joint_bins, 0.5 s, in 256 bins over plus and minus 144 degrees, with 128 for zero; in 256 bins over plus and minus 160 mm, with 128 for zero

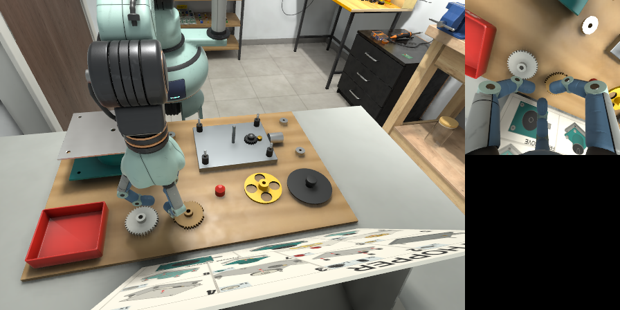R joints -2 47 63 0 62 -91, 627 29 66, 1 0 -100, -6 100 0, 25, tips 0 -21 133, 18 10 132, -18 10 132. Torso joints 273. Base. Camera 915 94 470, -69 14 -71, 15 99 5

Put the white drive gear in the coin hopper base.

131 129 128 129 127 125 48 128 128 128 128 128 128 127 129 128 128 128 128 128
